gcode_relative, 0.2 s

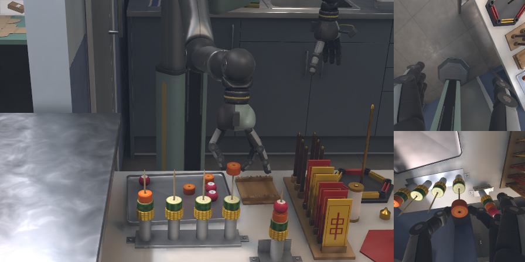R 553 -713 210, 12 -20 -97, 84 54 0, 28, tips 0 -23 145, 23 79 145, 0 22 146, -23 79 145. L 481 -62 280, 0 0 -100, 0 -100 0, 126, tips 0 76 145, 23 -74 147, 0 -74 147, -23 -74 147. Base. Camera 1195 -1807 855, -52 75 -41, 82 57 2

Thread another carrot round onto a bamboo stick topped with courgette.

T1 G91 G1 X0.1 Y-0.4 Z-18.3 A0.0 B0.0 C0.0 S13.3
